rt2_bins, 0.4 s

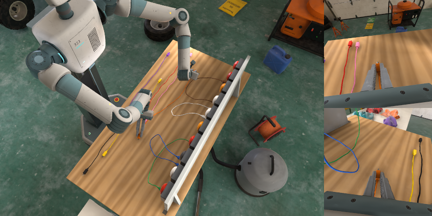R 479 -137 26, 22 -67 -71, -95 -31 0, 14. L 541 461 29, -4 70 -71, 100 6 0, 14. Base. Camera 911 -521 1446, -26 38 -89, 85 53 -2

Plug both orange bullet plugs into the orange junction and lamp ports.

0 157 151 185 129 128 175 255 148 110 177 129 128 80 255 128 128 128
